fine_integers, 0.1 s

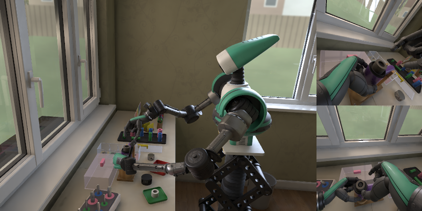R 550 64 983, 22 49 -84, 91 -42 0, 35, tips 15 12 124, 15 81 125, 6 44 74, -10 40 66, -21 39 59. L 564 98 873, -16 -87 -46, -98 18 0, 34, tips 15 -13 124, 15 -80 125, 6 -44 68, -9 -41 61, -21 -40 55. Base. Camera 274 1236 1563, 11 -94 -32, -99 -13 4
55011,6362,98318,-23226,-14862,-6754,3489,1502,1246,12439,1531,8100,12519,628,4368,7378,-981,3986,6618,-2122,3949,5924,56411,9786,87305,13850,-16626,8388,3445,1472,-1263,12435,1462,-8034,12532,612,-4382,6777,-947,-4061,6101,-2093,-4007,5466,0,0,0

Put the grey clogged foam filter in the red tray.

55227,6709,97888,-23159,-14902,-6803,3506,1511,1234,12439,1533,8120,12521,629,4369,7389,-989,4009,6556,-2094,3950,5924,56335,9644,87283,13836,-16641,8374,1987,1582,-2385,12349,1596,-6817,12430,611,-4383,6571,-1001,-4067,5982,-2079,-4020,5316,3,-3,3
